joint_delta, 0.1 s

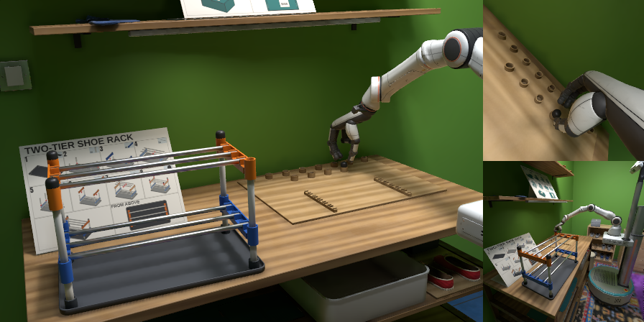R joints 4 59 59 16 34 -47, 887 2 67, 0 0 -100, 96 26 0, 36, tips 21 38 177, 34 95 178, 9 95 178, -14 57 94, -30 56 85. Torso joints 544. Base. Camera -603 1044 602, 88 -37 -29, -40 -92 -4

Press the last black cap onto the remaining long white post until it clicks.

R500519497519482489489t500506500i500494500m500495500r500500499l500500500 B500500500
